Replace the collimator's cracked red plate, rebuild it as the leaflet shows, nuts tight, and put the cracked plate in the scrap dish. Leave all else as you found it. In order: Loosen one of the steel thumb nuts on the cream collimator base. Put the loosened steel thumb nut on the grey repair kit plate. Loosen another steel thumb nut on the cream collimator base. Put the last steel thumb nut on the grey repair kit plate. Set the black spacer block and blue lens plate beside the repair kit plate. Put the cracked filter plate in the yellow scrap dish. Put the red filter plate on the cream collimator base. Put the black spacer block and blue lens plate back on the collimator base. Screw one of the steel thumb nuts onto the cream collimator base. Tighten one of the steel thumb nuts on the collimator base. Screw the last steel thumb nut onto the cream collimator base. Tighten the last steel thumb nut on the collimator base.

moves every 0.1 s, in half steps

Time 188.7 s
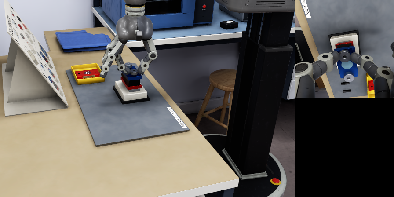C529 R493627535500600499400500499021t500477676i530599675m500521678r470594676e554489571

R499500502500606500500
R501500503501608498500e537522465
R501500503501608498500
R501500503502606501500
R501500503502606501500
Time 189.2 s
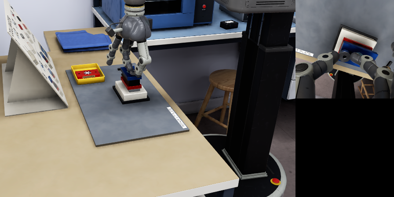C529 R493627536501600500448501586021t500477676i530599675m500521678r470594676e564495562

R501500503500608500500
R501500503500608500500
R501500503500606500500
R504500502500608500500
R504500502503608499500e538546468
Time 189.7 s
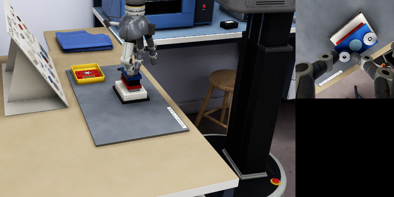C529 R493627536500600499548501588021t500476676i530599675m500521678r470594676e574504554

R502500501503606499500
R502500501500600500500
R502500501500562500500
Rt500506498i500499500m500492497
R500498500t500502499m500497499
